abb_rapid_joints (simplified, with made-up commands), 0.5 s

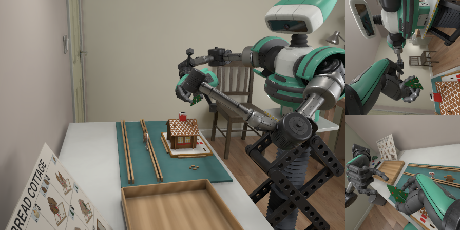R joints 81 58 -80 110 119 -39 41, 446 -15 1052, -44 78 -44, 90 37 -25, 24, tips 15 19 124, 15 71 125, 6 45 63, -10 43 56, -22 41 51. L joints 57 33 -34 87 131 -96 -115, 440 50 1100, 6 -83 -55, 88 31 -36, 27, tips 15 -18 124, 15 -76 125, 6 -44 74, -10 -40 66, -22 -39 60. Torso joints 274. Base. Camera 788 1154 1387, -20 -93 -32, -98 20 5
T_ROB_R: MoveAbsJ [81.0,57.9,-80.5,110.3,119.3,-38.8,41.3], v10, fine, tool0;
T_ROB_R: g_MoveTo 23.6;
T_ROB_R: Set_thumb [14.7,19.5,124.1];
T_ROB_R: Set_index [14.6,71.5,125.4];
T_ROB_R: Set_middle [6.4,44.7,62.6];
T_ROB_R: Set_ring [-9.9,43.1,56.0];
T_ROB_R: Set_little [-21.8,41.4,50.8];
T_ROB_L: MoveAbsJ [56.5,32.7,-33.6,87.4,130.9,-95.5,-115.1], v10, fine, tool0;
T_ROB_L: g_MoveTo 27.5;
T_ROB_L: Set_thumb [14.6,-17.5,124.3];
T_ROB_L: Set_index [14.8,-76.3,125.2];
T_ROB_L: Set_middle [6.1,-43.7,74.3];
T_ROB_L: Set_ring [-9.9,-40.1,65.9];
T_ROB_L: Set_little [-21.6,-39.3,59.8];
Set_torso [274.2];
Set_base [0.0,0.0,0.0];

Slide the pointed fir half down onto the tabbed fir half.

T_ROB_R: MoveAbsJ [81.0,57.9,-80.5,110.3,119.3,-38.9,41.3], v10, fine, tool0;
T_ROB_R: g_MoveTo 9.1;
T_ROB_R: Set_thumb [15.0,34.1,121.2];
T_ROB_R: Set_index [16.5,57.5,122.3];
T_ROB_R: Set_middle [6.5,44.4,63.2];
T_ROB_R: Set_ring [-10.0,43.4,55.9];
T_ROB_R: Set_little [-21.4,41.4,50.8];
T_ROB_L: MoveAbsJ [55.7,28.6,-35.9,85.6,127.7,-93.5,-117.3], v80, fine, tool0;
T_ROB_L: g_MoveTo 28.1;
T_ROB_L: Set_thumb [14.4,-17.4,124.2];
T_ROB_L: Set_index [15.3,-76.9,125.5];
T_ROB_L: Set_middle [6.1,-43.5,74.8];
T_ROB_L: Set_ring [-10.7,-40.2,65.9];
T_ROB_L: Set_little [-21.4,-39.3,59.8];
Set_base [0.0,-0.1,0.0];
